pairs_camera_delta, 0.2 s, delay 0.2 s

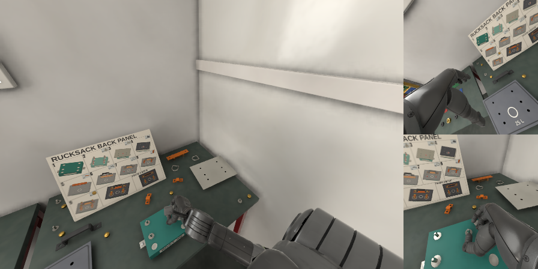R -140 335 578, -64 64 43, 2 -55 84, 17, tips 17 25 106, 17 69 108, 6 43 74, -10 40 66, -21 39 60. L -511 261 253, 0 84 54, 57 45 -69, 96, tips 15 12 123, 21 -106 124, 4 -106 125, -13 -107 122, -28 -104 102. Base. Head -35 33. Camera 1496, 0 -84 -54

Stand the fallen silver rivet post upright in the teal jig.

R: position x=+0 y=-15 z=-10 grip=+1 thumb thumb_x=+0 thumb_y=+0 thumb_z=+0 index index_x=+0 index_y=+0 index_z=+0 middle middle_x=+0 middle_y=+0 middle_z=+0 ring ring_x=+0 ring_y=+0 ring_z=-1 little little_x=+0 little_y=+0 little_z=+0 | L: position x=+0 y=+0 z=+0 rotation rx=-0.1 ry=+0.0 rz=+0.0 | base forward=+0 left=+0 turn_left=+0.0
